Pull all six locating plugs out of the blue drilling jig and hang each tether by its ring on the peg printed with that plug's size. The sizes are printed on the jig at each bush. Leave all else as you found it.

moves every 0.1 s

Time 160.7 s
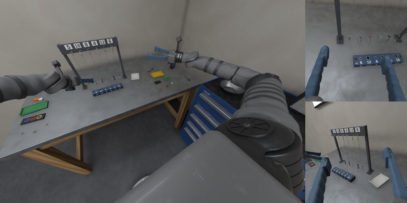C547 R494564420408500539539500592124e609563332 L380599388480557579597500524124e377528261

hold
hold
hold
hold
hold
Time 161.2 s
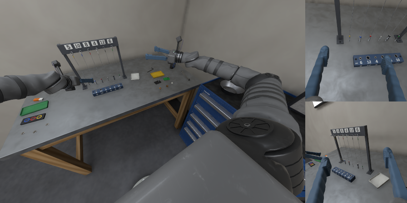C547 R494564420408500539539500592124e609563332 L380599388480557579597500524124e377528261

hold
hold
hold
hold
hold
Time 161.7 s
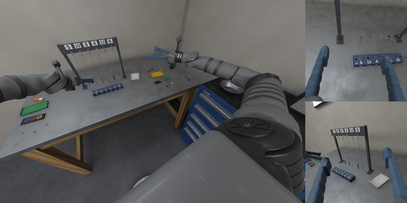C547 R494564420408500539539500592124e609563332 L380599388480557579597500524124e377528261

done
